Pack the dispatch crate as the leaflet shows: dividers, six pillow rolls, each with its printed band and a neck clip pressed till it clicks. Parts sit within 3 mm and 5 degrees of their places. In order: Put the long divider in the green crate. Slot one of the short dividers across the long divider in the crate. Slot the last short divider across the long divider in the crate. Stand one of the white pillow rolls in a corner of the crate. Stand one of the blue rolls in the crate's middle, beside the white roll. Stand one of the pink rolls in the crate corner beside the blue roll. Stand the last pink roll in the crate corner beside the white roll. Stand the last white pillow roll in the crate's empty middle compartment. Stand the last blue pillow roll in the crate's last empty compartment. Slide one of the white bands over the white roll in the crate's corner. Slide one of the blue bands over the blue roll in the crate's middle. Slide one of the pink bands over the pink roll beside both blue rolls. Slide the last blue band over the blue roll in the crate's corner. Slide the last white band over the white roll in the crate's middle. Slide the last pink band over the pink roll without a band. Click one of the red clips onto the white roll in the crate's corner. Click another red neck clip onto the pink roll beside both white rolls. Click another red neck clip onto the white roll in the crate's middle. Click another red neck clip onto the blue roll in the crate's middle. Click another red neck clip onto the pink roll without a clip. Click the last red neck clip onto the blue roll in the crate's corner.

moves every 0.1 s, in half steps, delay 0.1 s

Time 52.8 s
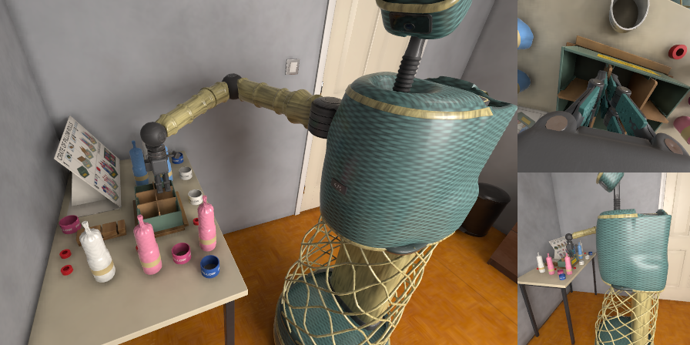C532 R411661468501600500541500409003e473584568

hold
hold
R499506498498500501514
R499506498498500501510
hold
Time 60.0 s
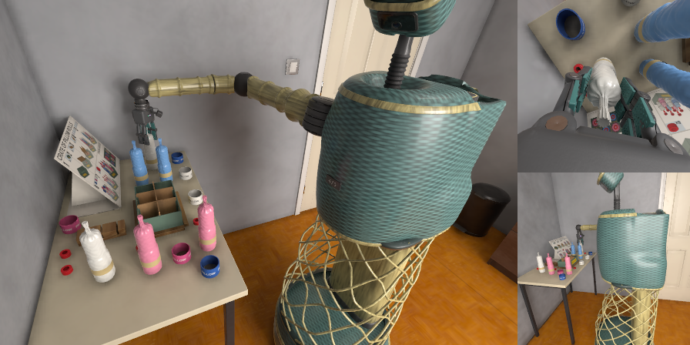C532 R374641542500600500472500404049e489582581

R475414464502510499500e457490470
R460422445502516499500e439490456
R450438428500522500500
R449454413500524500500
R452466408500526500500
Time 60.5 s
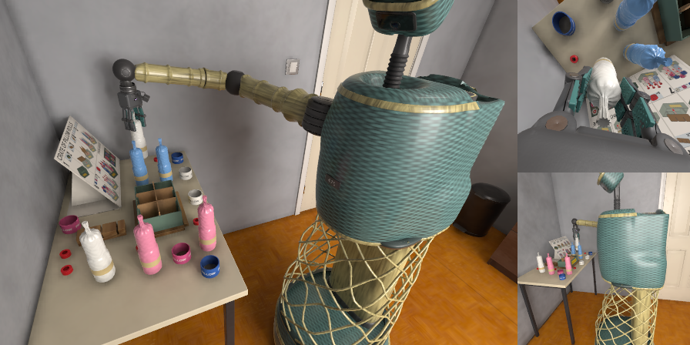C532 R365621531500600500460500408049e478578572

R460478402500526500500
R469484398500526500500
R487490394500528500500
R506492392498528501500
R529492400498526501500e485512484
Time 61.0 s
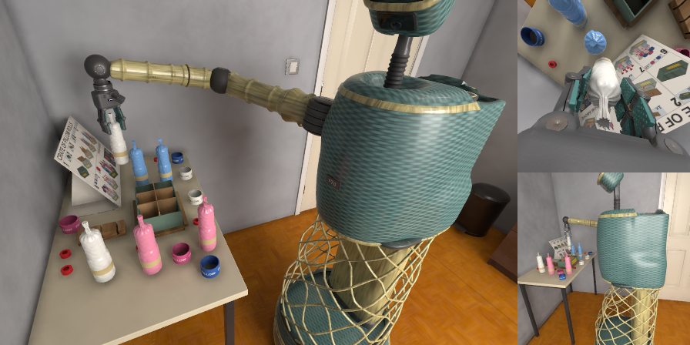C532 R356614504501600500438501422049e463572556

R549492409500526500500
R565496420499528498500
R575498433497528500500
R583502447496528498500
R586506457498526497500
